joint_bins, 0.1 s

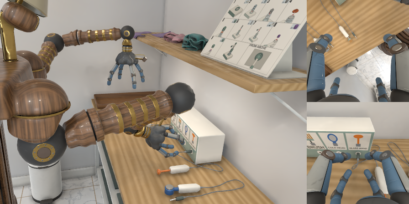R joints 5 103 -124 112 36 -91 -93, 744 39 903, 87 -18 -46, -46 -63 -63, 65, tips 0 -42 179, 42 0 179, 0 43 179, -43 0 179. L joints 70 110 -79 97 111 -98 120, 638 452 1147, 0 0 -100, 0 -100 0, 195, tips 0 110 179, 110 0 179, 0 -110 179, -110 0 179. Torso joints 223. Base. Camera 27 -926 1559, 48 81 -34, 87 -49 5

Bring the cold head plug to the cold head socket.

138 134 124 141 112 143 125 85 128 128 128 128 128 128 128 128 128 128 128 128 128 128 128 128 128 128 128 255 128 128 128 128 128 128 128 128 128 128 128 128 128 128 128 128
